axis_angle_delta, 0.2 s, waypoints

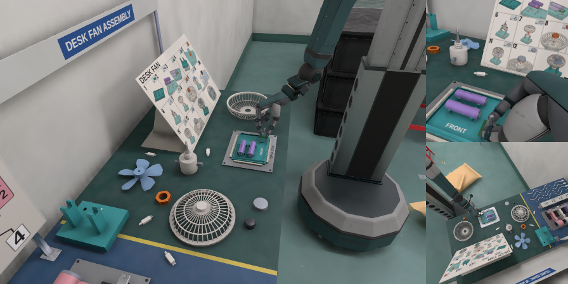R 434 -493 57, 55 -2 -84, -3 -100 1, 2, tips 15 34 124, 16 57 126, 7 44 63. Base. Camera 1179 -436 608, -74 -24 -63, -28 96 -4

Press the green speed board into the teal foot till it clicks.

position: -0.3 -0.2 0.0; rotation: -0.97 0.24 -0.08 0.4; gripper: 0.0; thumb: 0.1 1.3 -0.4; index: 0.2 -1.2 -0.5; middle: 0.0 0.0 0.0
base: 0.0 0.0 0.0
